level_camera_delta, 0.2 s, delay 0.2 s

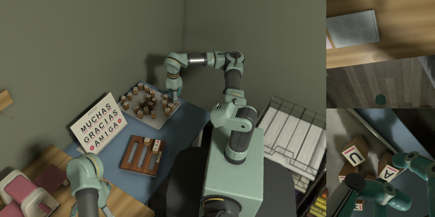R 48 1114 1117, 0 100 0, 94 0 -33, 35, tips 0 27 106, 22 13 147, -21 12 146. L -203 913 412, 0 100 0, 23 0 97, 142, tips 0 82 147, 71 -41 147, -71 -41 147. Base. Camera 1161, 0 73 68, 100 0 0

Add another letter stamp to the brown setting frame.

R500501500500500500495t500500500i495497500m505497500 L500500500500500500500 B500500500
